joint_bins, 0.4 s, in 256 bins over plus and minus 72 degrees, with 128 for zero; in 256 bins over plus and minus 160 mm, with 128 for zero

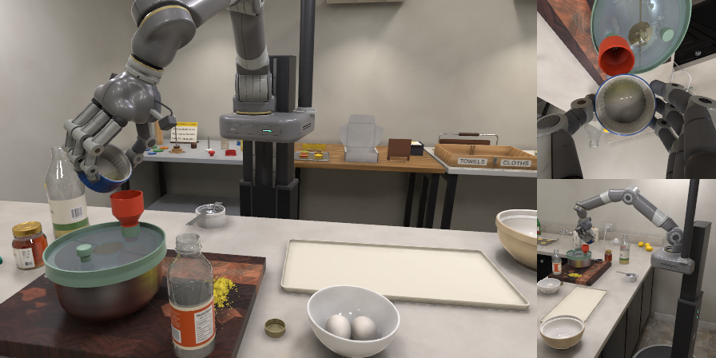R joints -21 47 -19 68 -38 76 5, 760 -11 282, 11 -46 -88, 97 -14 20, 82, tips 0 -55 176, 30 43 178, 0 50 178, -30 41 178. Torso joints 931. Base. Camera 1283 507 445, -90 -33 -28, -35 94 0

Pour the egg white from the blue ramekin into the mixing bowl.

113 140 116 122 109 140 136 112 128 128 128 128 128 128 128 128 128 128 128 128 128 128 128 128
